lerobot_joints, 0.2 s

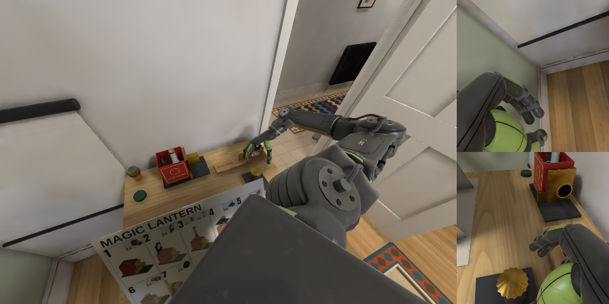R joints 112 112 -129 86 133 -76 -56, 238 -492 892, -29 48 -83, 86 51 0, 79, tips 15 0 125, 24 94 126, 6 94 125, -10 40 66, -21 39 60. L joints 63 86 -64 104 82 -63 14, 444 427 985, -17 1 -98, -98 9 17, 13, tips 15 -33 124, 24 -61 125, 6 -60 125, -10 -40 66, -22 -39 60. Torso joints 444. Base. Head -52 47. Camera 82 -77 1413, 41 -53 -74, -79 -61 0
{"right_j1.pos": 111.6, "right_j2.pos": 111.5, "right_j3.pos": -129.2, "right_j4.pos": 86.3, "right_j5.pos": 133.0, "right_j6.pos": -75.6, "right_j7.pos": -55.9, "right_grip.pos": 82, "right_thumb_x.pos": 14.9, "right_thumb_y.pos": -0.4, "right_thumb_z.pos": 124.7, "right_index_x.pos": 23.6, "right_index_y.pos": 93.7, "right_index_z.pos": 125.5, "right_middle_x.pos": 6.4, "right_middle_y.pos": 93.6, "right_middle_z.pos": 125.4, "right_ring_x.pos": -9.7, "right_ring_y.pos": 39.8, "right_ring_z.pos": 65.7, "right_little_x.pos": -21.4, "right_little_y.pos": 38.7, "right_little_z.pos": 59.9, "left_j1.pos": 63.3, "left_j2.pos": 85.9, "left_j3.pos": -63.6, "left_j4.pos": 104.5, "left_j5.pos": 82.5, "left_j6.pos": -63.2, "left_j7.pos": 14.3, "left_grip.pos": 13, "left_thumb_x.pos": 15.2, "left_thumb_y.pos": -32.9, "left_thumb_z.pos": 124.4, "left_index_x.pos": 23.8, "left_index_y.pos": -60.6, "left_index_z.pos": 124.9, "left_middle_x.pos": 6.2, "left_middle_y.pos": -60.3, "left_middle_z.pos": 124.8, "left_ring_x.pos": -10.0, "left_ring_y.pos": -40.1, "left_ring_z.pos": 65.8, "left_little_x.pos": -21.5, "left_little_y.pos": -38.5, "left_little_z.pos": 59.8, "t1.pos": 443.9, "forward.pos": 0.0, "left.pos": 0.0, "turn_left.pos": 0.0, "pan.pos": -52.5, "tilt.pos": 47.0}

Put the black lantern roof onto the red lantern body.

{"right_j1.pos": 114.1, "right_j2.pos": 112.2, "right_j3.pos": -135.3, "right_j4.pos": 86.6, "right_j5.pos": 133.0, "right_j6.pos": -72.3, "right_j7.pos": -58.7, "right_grip.pos": 76, "right_thumb_x.pos": 14.8, "right_thumb_y.pos": 3.4, "right_thumb_z.pos": 124.7, "right_index_x.pos": 23.6, "right_index_y.pos": 90.0, "right_index_z.pos": 125.5, "right_middle_x.pos": 6.4, "right_middle_y.pos": 88.8, "right_middle_z.pos": 125.4, "right_ring_x.pos": -9.7, "right_ring_y.pos": 39.8, "right_ring_z.pos": 65.7, "right_little_x.pos": -21.3, "right_little_y.pos": 38.7, "right_little_z.pos": 59.9, "left_j1.pos": 63.2, "left_j2.pos": 85.9, "left_j3.pos": -63.6, "left_j4.pos": 104.5, "left_j5.pos": 82.4, "left_j6.pos": -63.0, "left_j7.pos": 14.4, "left_grip.pos": 13, "left_thumb_x.pos": 15.2, "left_thumb_y.pos": -32.7, "left_thumb_z.pos": 124.2, "left_index_x.pos": 23.6, "left_index_y.pos": -61.4, "left_index_z.pos": 124.9, "left_middle_x.pos": 6.2, "left_middle_y.pos": -60.4, "left_middle_z.pos": 124.7, "left_ring_x.pos": -10.1, "left_ring_y.pos": -40.0, "left_ring_z.pos": 65.5, "left_little_x.pos": -21.3, "left_little_y.pos": -38.5, "left_little_z.pos": 59.7, "t1.pos": 444.8, "forward.pos": 0.1, "left.pos": 0.0, "turn_left.pos": 0.0, "pan.pos": -52.4, "tilt.pos": 47.0}
